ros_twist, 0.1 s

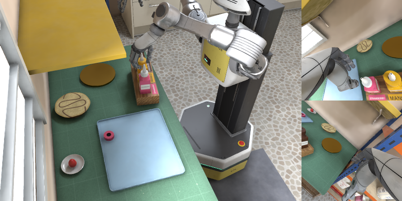R 406 -419 1064, 0 0 -100, 100 0 0, 104, tips 9 -10 133, 25 112 135, 7 113 135, -11 113 131. L 561 40 1059, 0 0 -100, -100 -5 0, 38, tips 14 -22 134, 25 -76 136, 6 -77 136, -11 -74 131. Base. Camera 960 938 1815, -31 -63 -71, -90 44 0

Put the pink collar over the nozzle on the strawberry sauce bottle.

right_twist: {linear: {x: 0.003, y: 0.005, z: 0.001}, angular: {x: 0.00, y: 0.00, z: 0.00}}
right_gripper: {position: 0.104}
right_thumb: {thumb_x: 0.000, thumb_y: 0.000, thumb_z: 0.000}
right_index: {index_x: 0.000, index_y: 0.000, index_z: 0.000}
right_middle: {middle_x: 0.000, middle_y: 0.000, middle_z: 0.000}
right_ring: {ring_x: 0.000, ring_y: 0.000, ring_z: 0.000}
left_twist: {linear: {x: 0.166, y: 0.122, z: -0.076}, angular: {x: 0.07, y: 0.04, z: 0.85}}
left_gripper: {position: 0.057}
left_thumb: {thumb_x: -0.004, thumb_y: 0.037, thumb_z: 0.000}
left_index: {index_x: 0.000, index_y: -0.035, index_z: 0.000}
left_middle: {middle_x: 0.000, middle_y: -0.035, middle_z: 0.000}
left_ring: {ring_x: 0.000, ring_y: -0.050, ring_z: 0.003}
cmd_vel: {linear: {x: 0.000, y: 0.000}, angular: {z: 0.00}}
